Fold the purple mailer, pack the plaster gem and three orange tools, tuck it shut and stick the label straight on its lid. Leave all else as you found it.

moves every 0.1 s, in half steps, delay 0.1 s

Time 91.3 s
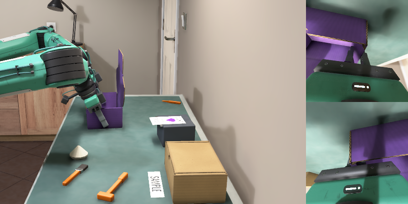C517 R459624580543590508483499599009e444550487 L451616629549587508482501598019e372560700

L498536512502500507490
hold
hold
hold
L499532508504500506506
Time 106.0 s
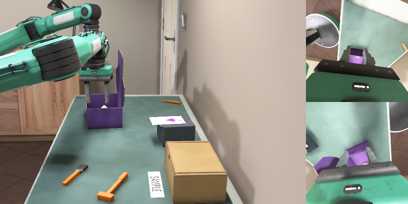C517 R454599567504600501401504513056e438543472 L435580661503599487598500518040e354551709

R513496392498508506500e471518409
R514498390500508506500e466520411
R513498398499506504500e464520417
R508498435499504502500e477512451
R502498475
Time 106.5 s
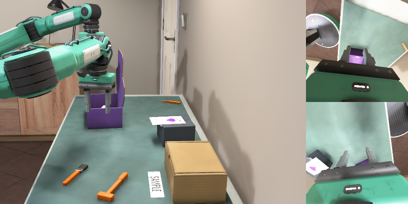C517 R457599540500600500402500520056e430548451 L435579661503599487598500518040e354550709

R498498499
hold
hold
hold
B500503498
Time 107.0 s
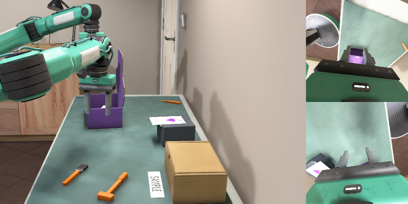C517 R457599539500600500402500520056e430548451 L435579661503599487598500518040e354550709

B502512490
B505525478
B507538465
B509549456
B511557450
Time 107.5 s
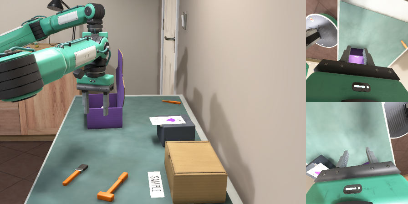C517 R454599540500600500404500527056e418548455 L441579663502599487599500510040e366551720

B513562445
B514564441
B514563442
B512558447
B511553452
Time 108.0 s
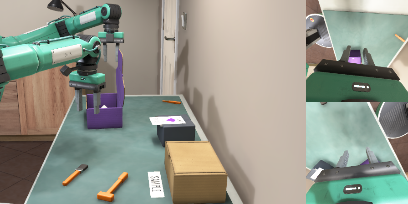C517 R447599546500600500411500546056e394548469 L459580669499599487600500491040e397550738

B508542462
B506531472
B503517484
hold
hold
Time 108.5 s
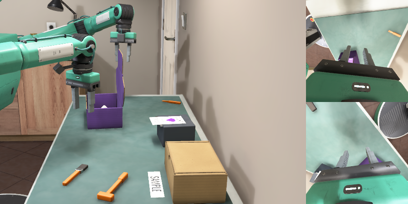C517 R444599549500600500416500555056e385548476 L468580670497599487598500480040e411550744

hold
hold
hold
R501504456500496500497 L519510500502484501503
R501508409500490500497 L539518497504470501500
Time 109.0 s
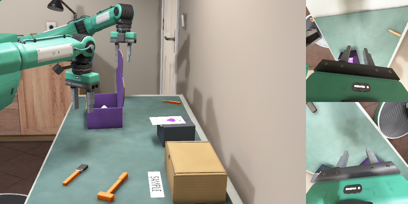C517 R444599548500600500416500555056e384548475 L468580670498599487598500481040e411550744

R501512384500488500500 L549524494504462501500
R502512386500488500500e444524461 L549524494504462501503
R502510388500488500500e443520465 L549526500504462501500
R501510390500486500500e447518470 L549526500502462501500
R501512390500486500500 L549526500502462501500
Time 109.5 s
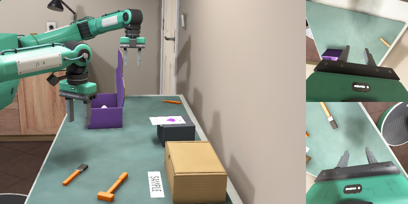C517 R444602519500600500411500545053e368555464 L481586669499599490599502514046e417552737

R503510391498488499500 L549524499504462501503
R503510391498488499500 L549524499504462501500e523500466
R504510389498488499500 L549524499504462499500
R503510391500488500500 L549522500504462499500
R502510399500488500500 L547524500504462501504
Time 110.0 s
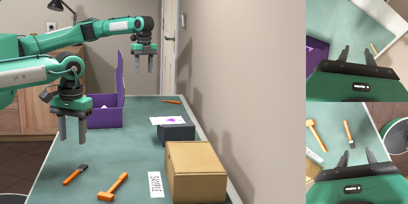C517 R445605490500600500406500535053e357561459 L495593668501600493588503547049e423552729

R500506434 L549526500504462501500
L549526500504464501500
L549524500502462501500
L547524500503462499503
L547526500504462499500e524506445
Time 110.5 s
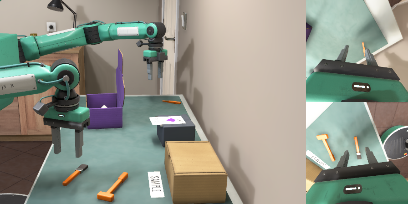C517 R446607478500600500405500531053e355562458 L508600668500600496567503574056e429555717

L549524500504462501500
R497498501 L549522499504462501500
L545522499504466501500
L527516501503478499500
L508504503
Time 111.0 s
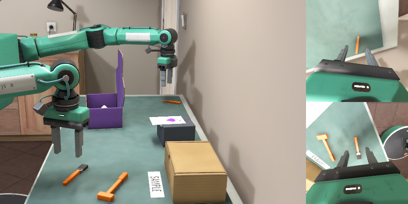C517 R446607478500600500405500531053e355562458 L521607667499600500540501592056e435558702

hold
hold
L497498501500500500500
hold
R501514509498500499489 L503516499500500500488
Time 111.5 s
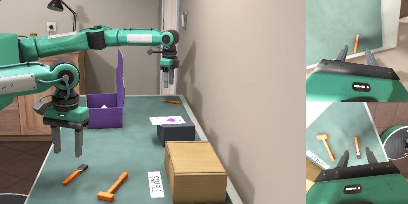C517 R446607478500600500405500531053e355562458 L521607667500600500538500592056e435558703

R506542524e515498505 L515546495500498500500
R510566531500500500492 L522568491500498500480
R511570529 L522572491
R505562521 L513560494
R500550513 L503550499
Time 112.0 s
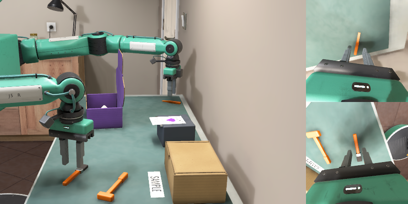C517 R448620484500600500405500531033e358564459 L526620665499600500537500593036e437567695

R496532505 L499532502e503514486
R497512503 L497514503
hold
hold
R500496500500500500466 L497498501500500500464
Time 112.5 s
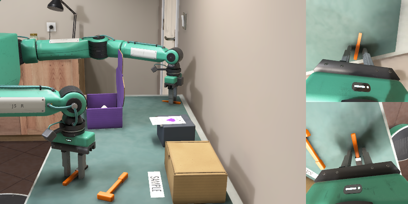C517 R448626485500600500405500531033e359565459 L526626665500600500537500593036e437568695

hold
hold
hold
hold
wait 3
R497482503 L495482502
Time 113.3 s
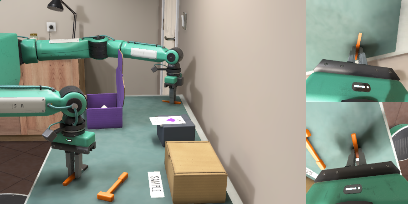C517 R448626484500600500405500531011e359565459 L526626665500600500537500593010e437568694

R497454503 L495456502
R499430502 L497432503
R499424502 L497426503
R499440502 L497440501
R497470501 L497470501
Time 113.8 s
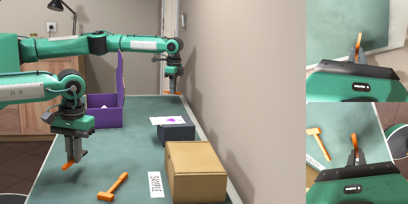C517 R448612485500600500405500531011e358562459 L526612665500600500537500593010e437561694

hold
hold
R499498504
hold
hold
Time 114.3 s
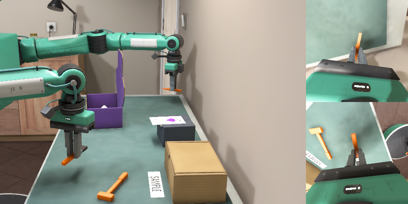C517 R448611485500600500405500531011e359562459 L526611665500600500538500593010e437561693

R497496503 L495498502
hold
hold
hold
R499460525
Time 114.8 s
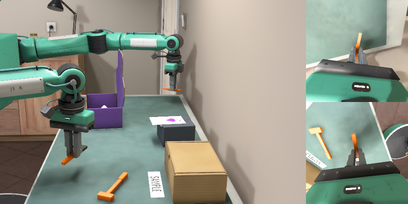C517 R448611485500600500405500531011e358562459 L526611665500600500538500593010e437561694

R500426553499498497500
R501426579499494496500e527470514
R501452592500492494500e532470518
R502478603499490491500
R501492611500486487500
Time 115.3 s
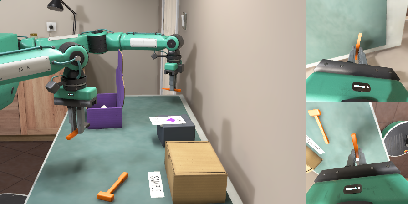C517 R449598504504600499403504526011e364556462 L526611665500600500538500593010e437561694

R501498615500484487500
R501500617500484487500e543486522
R501500615500486487500e549480528
R499500614500486487500e552482531
R501498615500486487500e559484538
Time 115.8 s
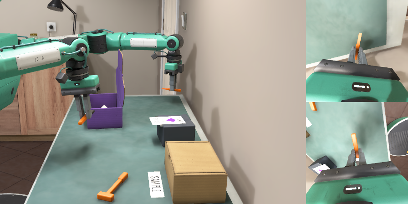C517 R449599533516599500402516513011e375552468 L526611665500600500538500593010e437561694

R501498617500484487500e561484543 L496492501
R501500617500484487500e564482548 L493456502
R499500614500486487500e564482553 L484422503
R500498608500486487500e563484556 L459426507499506497500
R499498604500486487500e558486557 L432458512501512498500e474470591
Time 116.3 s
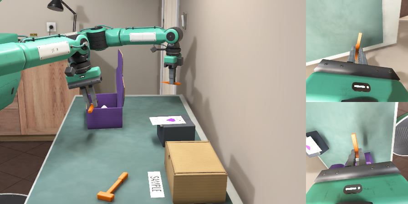C517 R450599563526596502404526500011e391547481 L523600665500600500539500592010e435555698

R502498607500486487500e558486563 L410482519500516500500e462480614
R501498611500486487500e562486571 L395494520498518499500e455488614
R502500613498486487500e561486579 L385500518498520499500e452496610
R500498613498486487500e558488582 L383500518500520500500e449500596
R506512596500488487500e550498573 L382500515500520500500e449502584
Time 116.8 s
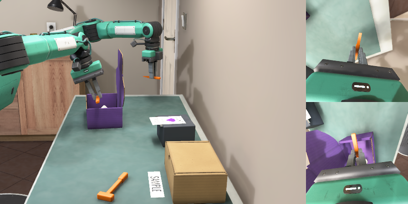C517 R451599591537593505408537487011e406542500 L497598670503600500553498585010e423551728

R516532569501490492500e540514555 L383498513500522500500e450504575
R526556535501494496500e531530532 L383498505500522500500e452504564
R533574510e524544517 L385498495502522501500e457504555
R536578496e519548507 L386498487503520499500e464504540
R534576495501500498500e516548508 L386500481503520499500e468504535
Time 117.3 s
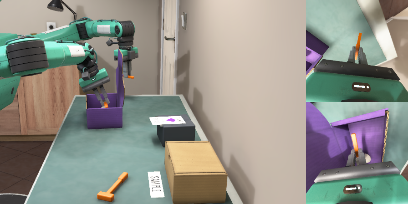C517 R458614601539592507410540483011e414550508 L468598671505600501568496573010e410551745

R526564499e514540509 L383500477500520500500e470500530
R519548500501500498510 L385498476500520500500e475496523
R511528500 L394498469500522500500
L411498458503522499500
R489474496500500500500 L443500439503520499500
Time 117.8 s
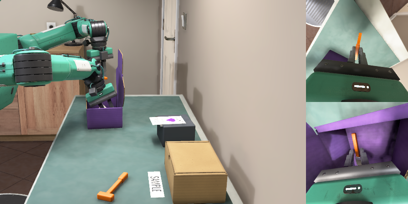C517 R463624601540591507410541483021e416556510 L440598664507600501580493559010e405550750

R470432494 L471500420502520501500
R457398491 L496500403502522501500e564480423
R451390489 L511498391501522498500e568476405
R465414468499502502500 L519500388501520496500e566482398
R484446439501506504504 L524500385501520496500e562488392
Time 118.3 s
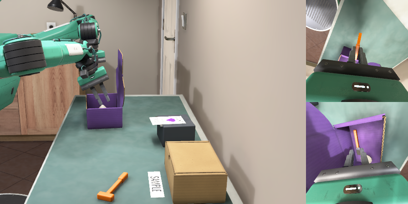C517 R454603598540591507410541483021e410544504 L440598640509600502590492543010e420545730

R503478410501510509500 L524500385501520496500e555494392
R512494394500512511506 L524500385501520496500e547492392
R517502387500512511500 L523500387501520496500e540494389
R518506385501512509503 L523500389501520496500e533498389
R518506383501512509500 L523508400501520498500e527508399
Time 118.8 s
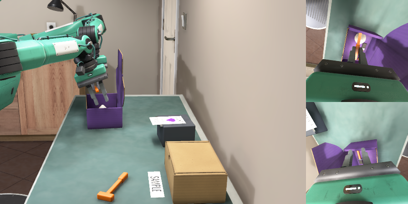C517 R457601571533594504406533493031e397547486 L446599611511599502596489526010e431543701

R518504385500512511503 L525522413501516498500e522518414
R518504390499512510500 L528548446501510498500e517530440
R518504390499512510504 L531570473e515542469
R519504388499512510500 L531582492e514548486
R519504388500512511503 L529582497e512548490
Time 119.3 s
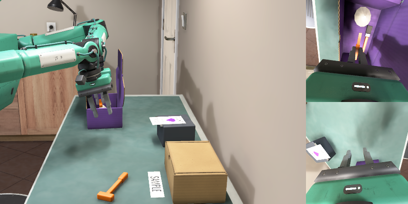C517 R462603541524597502403524503038e384552474 L454612597512599502598488518010e436551687

R519502388501512509500 L520568499
R517502387499514508503 L511554500500500500510
R516504389499514508500e476510483 L504532501
R517504392499512510500e484504490
R513500422500508506500 L499500504
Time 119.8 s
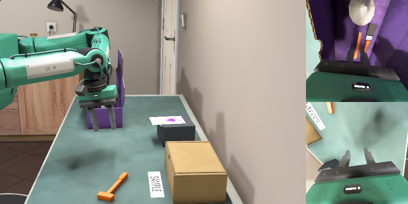C517 R467604512516599501402516514044e376555468 L457624596512599502598488518020e437557686

R504498465
R499498496
hold
hold
hold
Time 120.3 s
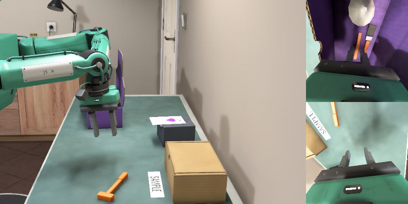C517 R468605507515599500402515516044e375556468 L457624596512599502598488518020e437557686

hold
hold
L499498502
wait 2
R505498457501506504504 L490456499
R513500411499510508507 L480416497
R518504385500512511500 L473394497e488442498
R518504385500512511503 L474400501
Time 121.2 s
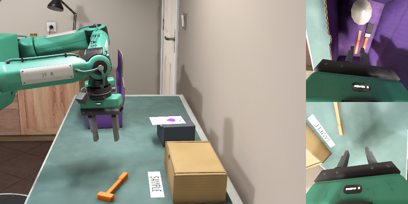C517 R470605492510600500403509521051e375557467 L454611596512599502598488518020e436550686

R518502390499512508500e516498510 L475416523497500501500
R518502390499512508504 L474434548496500501503
R518500390499512508500 L474450573495500502500
R517500400499512508500 L474464591494500504505
R511500434498508506500 L476470598494500506500e473500601
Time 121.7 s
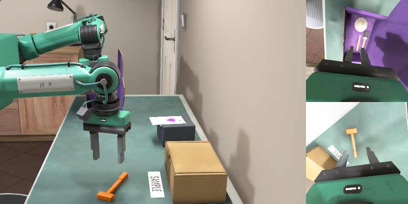C517 R475607464501600501405501532058e381558471 L448595609511599499598490519027e432544702

R502498475 L473472599494500506503e466500602
L471468598494500504500e462504599
L474468597494500504504e458506595
L474470597494500504500
L476472598494500504503
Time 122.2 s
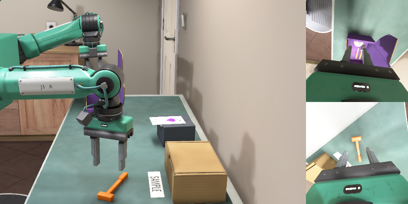C517 R475607460500600500406500533058e383558471 L441587634507599492598495519034e421544728

L474470597494500504500
L474470597494500504503
L474470597494500504500
L476472591494500504500e434516572
L483482560
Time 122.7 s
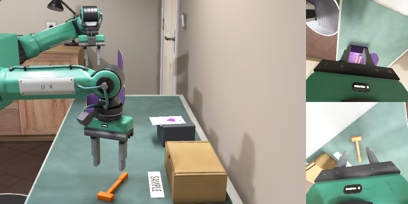C517 R475607460500600500406500533058e383558472 L435580658503599487598499519040e404549750

L492492523
hold
hold
hold
hold
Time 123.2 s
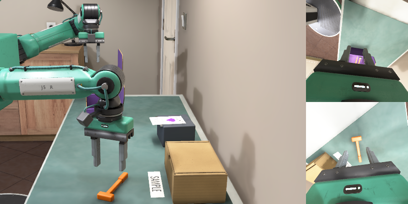C517 R475607460500600500406500533058e383558472 L435579661503599487598500519040e402549752

R497496501
R498496499
hold
hold
hold
R503530516500502500488
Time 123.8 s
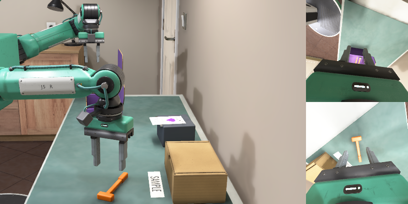C517 R475606460500600500406500533058e383558472 L435579661503599487598500519040e402549752

R507560528500502500480e513520505
R508574532e513526505
R506566525500502500500e509522505 L499498502
R501556515
R498542506
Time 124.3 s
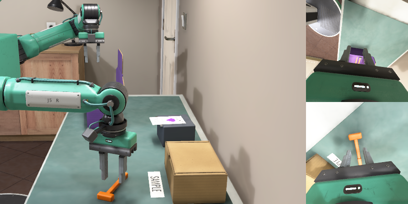C517 R477622466500600500406500534038e384563472 L435579661503599487598500519040e402549752

R497524503
hold
hold
R499496502500500500462
hold
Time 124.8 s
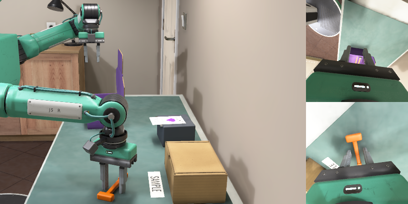C517 R477626466500600500406500534038e384565472 L435579661503599487598500519040e402549752

hold
hold
hold
hold
R498492499
R498468499
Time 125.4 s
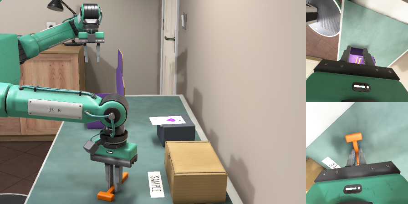C517 R477626466500600500406500534010e385565472 L435579661503599487598500519040e402549752

R497440501
R497426501
R497428501
R499454502
R499480502
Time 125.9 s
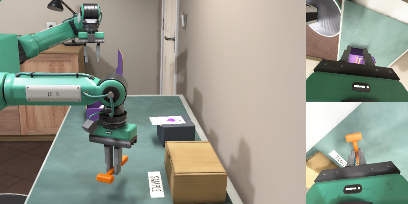C517 R477611466500600500406500534010e384560472 L435579661503599487598500519040e402549752

hold
hold
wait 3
R497500501
hold
hold
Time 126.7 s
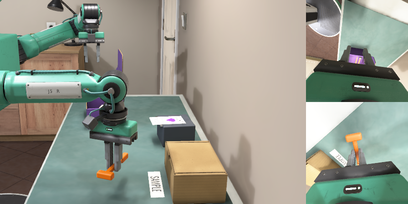C517 R477611466500600500406500534010e384560472 L435579661503599487598500519040e402549752

hold
R494460523e501478504
R489426549500498500500e496462505
R485422573501494498500
R480450586500492500500
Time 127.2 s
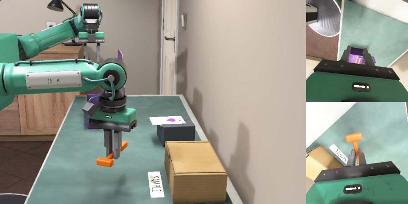C517 R476601475500600500406501533010e383555472 L435579661503599487598500519040e402549752

R478476596500488500500
R476492604502484501500
R474498608502484501500e505496504
R474498610502484501500e509488510
R475498612500484500500
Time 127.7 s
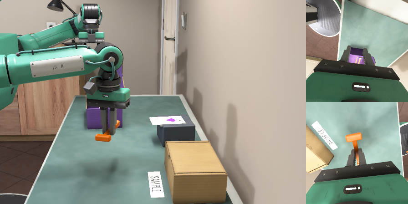C517 R470598501500600500402500521010e382553472 L435579661503599487598500519040e402549752

R474500610500484500500
R474500610502484501500
R474498610502482501500e528490523
R474498610500484500500e534486529
R473498611500484500500e535486532
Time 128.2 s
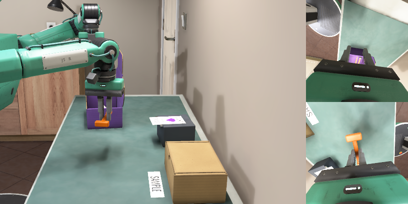C517 R464598529501600499400501506010e387550477 L435579661503599487598500519040e402549752

R474500608502484501500e538490535
R474500608502484501500e541490540
R474498608500484500500e543490545
R474498608500484500500e545490548
R474498610502482501500e547492553
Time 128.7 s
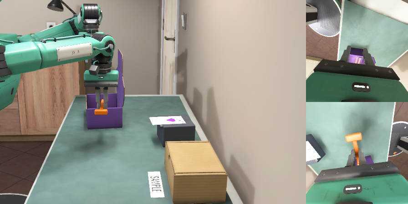C517 R458599558500600499400500492010e398547487 L435579661503599487598500519040e402549752

R472500609502484501500e546490557
R474500608500484500500e545490563
R474498610500484500500e545486569
R474498608502484501500
R473500605503484499500
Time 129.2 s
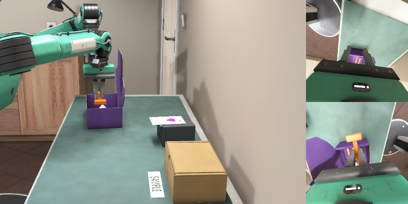C517 R452599586500600500403500477010e409544504 L435579661503599487598500519040e402549752

R476516585501486498500
R480534561500490500500
R485560529e519528519
R489578502502498501500e511536500
R490584486e506540489
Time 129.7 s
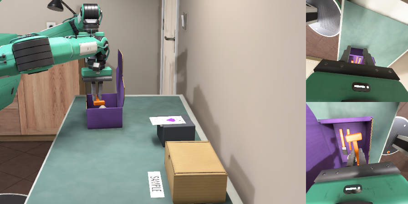C517 R448611599500600500405500470010e416548513 L435579661503599486598500519040e402549752

R490580486e505538491
R493566491e506534496
R497544497500500500510
R498524499500500500508
hold
